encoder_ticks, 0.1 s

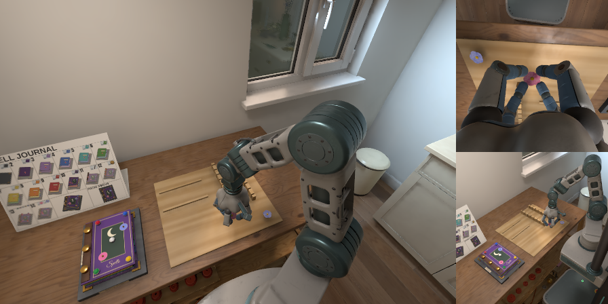R joints 62 -91 12 133 0 36 -23, 388 -12 106, 0 0 -100, 62 78 0, 31, tips 0 -24 157, 24 0 158, 0 26 157, -25 0 157. Torso joints 578. Base. Camera 18 135 795, 69 -24 -69, -33 -94 0
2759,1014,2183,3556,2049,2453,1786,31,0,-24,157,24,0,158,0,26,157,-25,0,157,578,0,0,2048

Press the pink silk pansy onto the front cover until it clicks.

2679,992,2208,3519,2046,2464,1889,16,0,-21,156,19,0,156,0,22,156,-22,0,156,578,0,0,2048
